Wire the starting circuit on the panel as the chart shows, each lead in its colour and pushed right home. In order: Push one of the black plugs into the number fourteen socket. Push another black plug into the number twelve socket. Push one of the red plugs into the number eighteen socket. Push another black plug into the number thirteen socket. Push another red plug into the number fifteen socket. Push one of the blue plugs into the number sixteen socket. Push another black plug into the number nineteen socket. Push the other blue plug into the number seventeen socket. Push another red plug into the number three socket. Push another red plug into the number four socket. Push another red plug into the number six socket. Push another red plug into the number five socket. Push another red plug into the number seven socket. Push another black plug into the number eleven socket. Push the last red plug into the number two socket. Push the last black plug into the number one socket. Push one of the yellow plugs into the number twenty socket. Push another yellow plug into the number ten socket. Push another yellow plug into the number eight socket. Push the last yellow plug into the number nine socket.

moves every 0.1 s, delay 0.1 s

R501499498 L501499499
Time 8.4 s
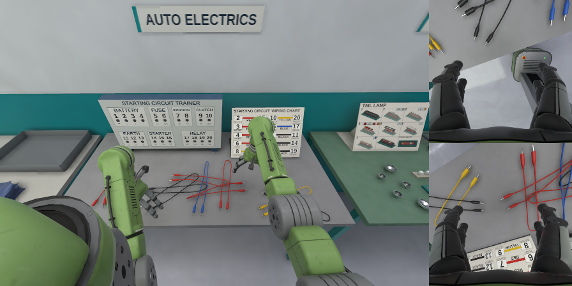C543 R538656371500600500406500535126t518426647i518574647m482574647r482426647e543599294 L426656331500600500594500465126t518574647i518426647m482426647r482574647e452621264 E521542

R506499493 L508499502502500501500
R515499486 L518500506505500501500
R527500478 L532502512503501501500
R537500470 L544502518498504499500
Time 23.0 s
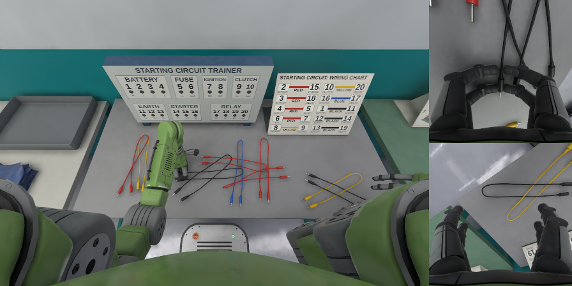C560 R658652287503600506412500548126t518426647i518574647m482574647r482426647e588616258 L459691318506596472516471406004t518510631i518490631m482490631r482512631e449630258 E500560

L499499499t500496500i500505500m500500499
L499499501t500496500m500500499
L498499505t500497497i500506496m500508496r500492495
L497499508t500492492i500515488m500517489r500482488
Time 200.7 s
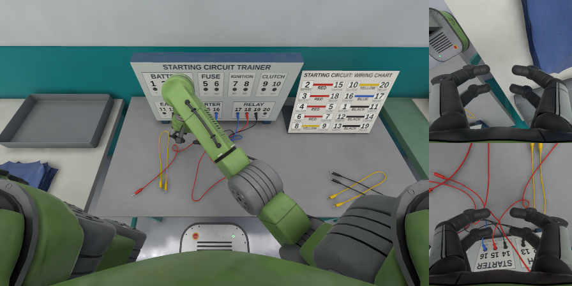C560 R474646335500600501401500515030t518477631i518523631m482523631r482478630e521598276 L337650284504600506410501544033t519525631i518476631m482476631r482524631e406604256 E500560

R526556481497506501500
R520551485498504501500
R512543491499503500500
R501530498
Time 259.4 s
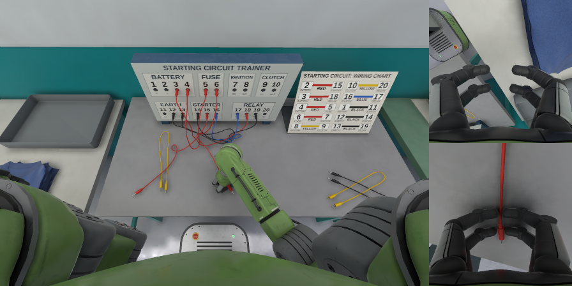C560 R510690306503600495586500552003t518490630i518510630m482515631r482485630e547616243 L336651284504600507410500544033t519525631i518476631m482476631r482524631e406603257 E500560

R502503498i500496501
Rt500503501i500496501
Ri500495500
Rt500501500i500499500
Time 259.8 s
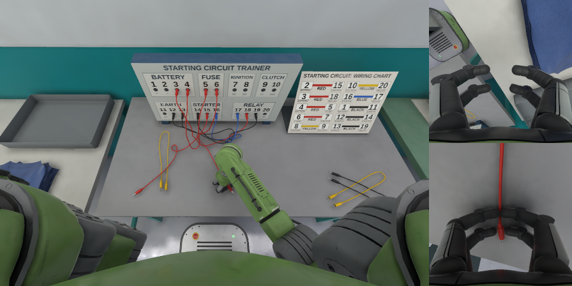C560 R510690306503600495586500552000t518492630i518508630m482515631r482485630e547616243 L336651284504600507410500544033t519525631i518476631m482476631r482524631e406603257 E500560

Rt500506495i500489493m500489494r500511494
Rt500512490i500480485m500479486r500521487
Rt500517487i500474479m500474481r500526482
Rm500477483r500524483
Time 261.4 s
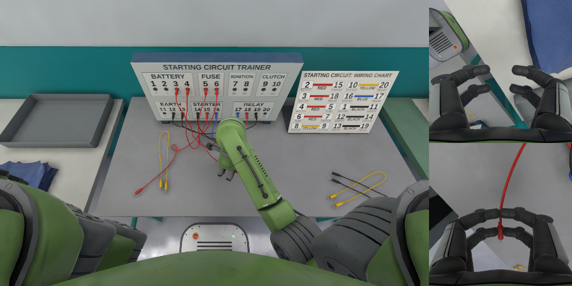C560 R512660314506600498535500594000t518493630i518506629m482511629r482488629e544610248 L336650284504600506410500544033t519525631i518476631m482476631r482524631e406602256 E500560

R505471523503462500500
R505471522506462501500
R506472521508462501500
R506472521508462500500
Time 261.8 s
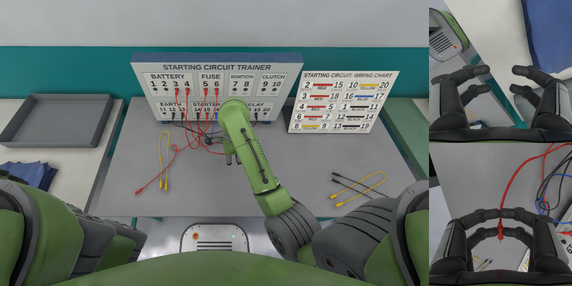C560 R514648324506600505482497598000t518493630i518506629m482511629r482488629e542609254 L337650284504600506410500544033t519525631i518476631m482476631r482524631e406601256 E500560

R505472522503462497500e493499521 Le499499500
R504471524499463495500e491489529
R505471526501463496500
R506470527505462497500
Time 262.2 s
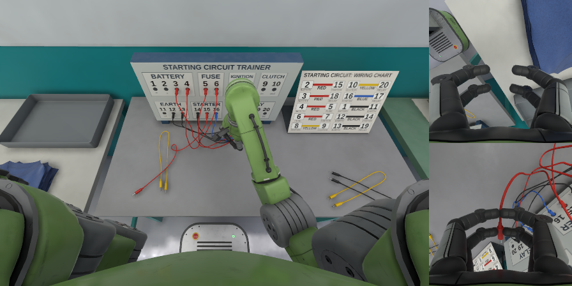C560 R515637334504599512434493575000t518493630i518506629m482511629r482488629e539609262 L336650284504600506410500544033t519525631i518476631m482476631r482524631e406601257 E500560

R506473529508462498500
R505476533508463497500e498497525
R505489542502464496500e496491537
R503503549495467495500t500518487e494483547
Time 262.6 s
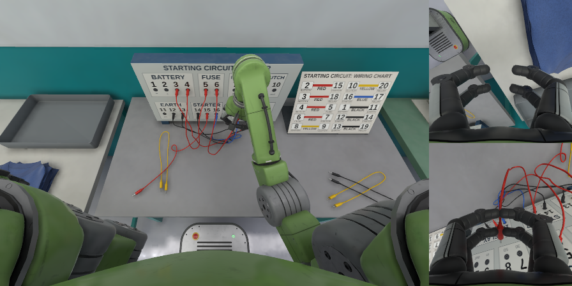C560 R517626346499598521405492530000t518493630i518505629m482511629r482488629e538607272 L337651284504600506410500544033t519525631i518476631m482476631r482524631e407602256 E500560

R502513548492479496500e494480548 Le499505501
R501515541492492497500t500518486i500474479m500475482e494480540
R500511529r500526481e495485527 Le499503500
R501503518
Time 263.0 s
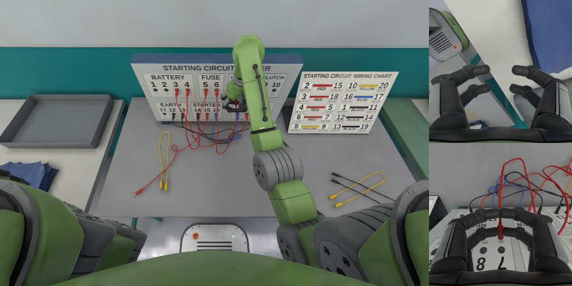C560 R517630365499600510400499498000t518493631i518506630m482511629r482488629e535599290 L337651284504600506410500544033t519525631i518476631m482476631r482524631e406603256 E500560

R502501506501500500500m500475481
hold
R501500499
hold
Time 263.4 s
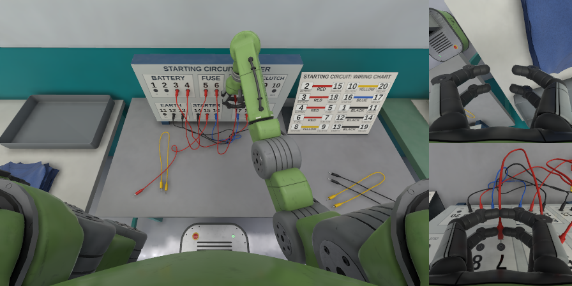C560 R517632370500600509400500498000t518493631i518505630m482510630r482488630e535597294 L337651284504600507410500544033t519525631i518476631m482476631r482524631e406604256 E500560

R500500500
hold
hold
hold
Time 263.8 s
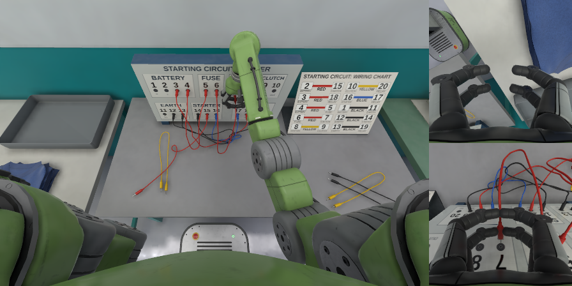C560 R517632370500600509400500498000t518493631i518505630m482510630r482488630e535597294 L337651284504600506410501544033t519525631i518476631m482476631r482524631e406604256 E500560

R501498498
hold
hold
hold
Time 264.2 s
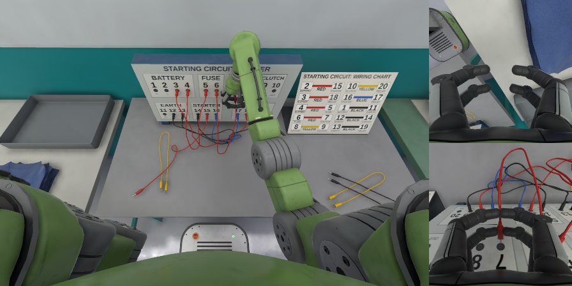C560 R517632370500600509400500498000t518493631i518505630m482510630r482488630e535597294 L337651284504600506410500544033t519525631i518476631m482476631r482524631e406604256 E500560

hold
R501500498
hold
hold
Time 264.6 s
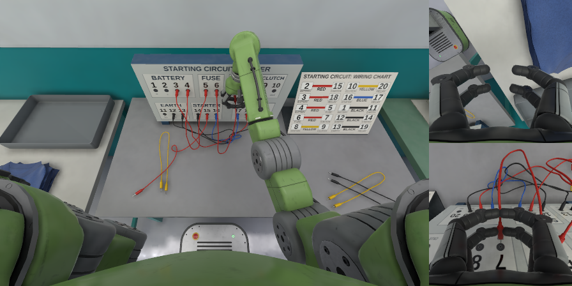C560 R517632370500600509400500498000t518493631i518505630m482510630r482488630e535597294 L337651284504600506410500544033t519525631i518476631m482476631r482524631e406604256 E500560

hold
R501499499
hold
hold
R501498501
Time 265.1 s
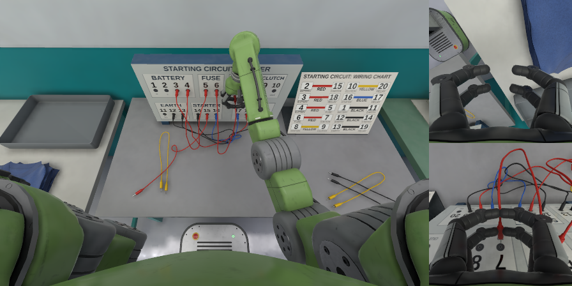C560 R517632370500600509400500498000t518493631i518505630m482510630r482488630e535597294 L337651284504600506410500544033t519525631i518476631m482476631r482524631e406604256 E500560

R502497503
R502498505
R502499505
R501499507
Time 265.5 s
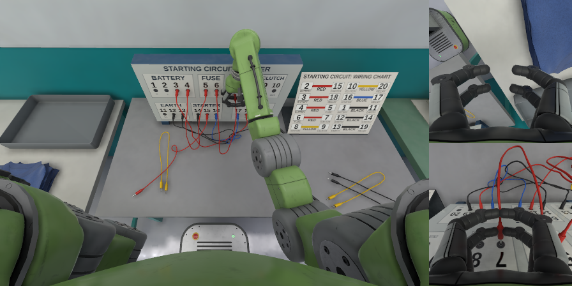C560 R517631372500600509400500498000t518493631i518505630m482510630r482488630e535596295 L337651284504600506410500544033t519525631i518476631m482476631r482524631e406604256 E500560

R501498508
R501499507
R501499503
hold
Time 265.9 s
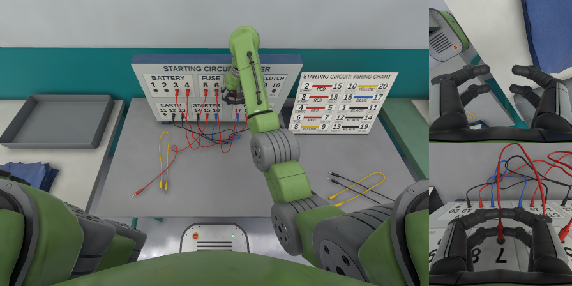C560 R517631375500600509400500498000t518493631i518505630m482510630r482488630e534595298 L337651284504600506410500544033t519525631i518476631m482476631r482524631e406604256 E500560

hold
R501498502
R501498505
R501498508
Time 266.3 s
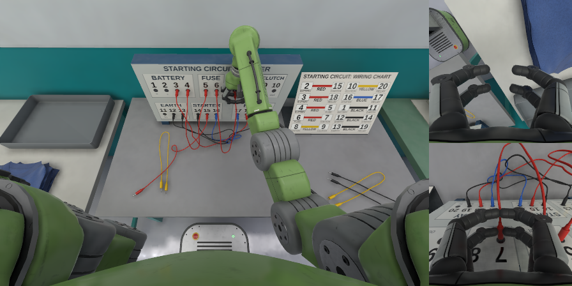C560 R517631376500600509400500498000t518493631i518505630m482510630r482488630e534595299 L337651284504600506410500544033t519525631i518476631m482476631r482524631e406604256 E500560

R501498510
R501498510
hold
R501499506
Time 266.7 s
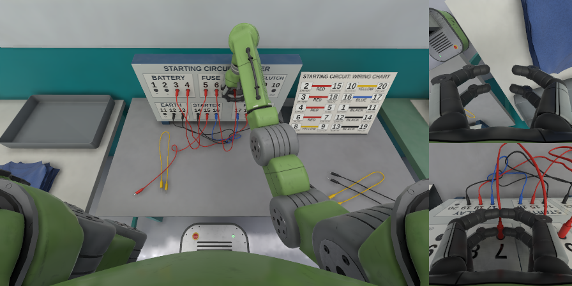C560 R517631379500600509400500498000t518493631i518505630m482510630r482488630e534594303 L337651285504600507410500544033t519525631i518476631m482476631r482524631e406604257 E500560

hold
hold
hold
hold
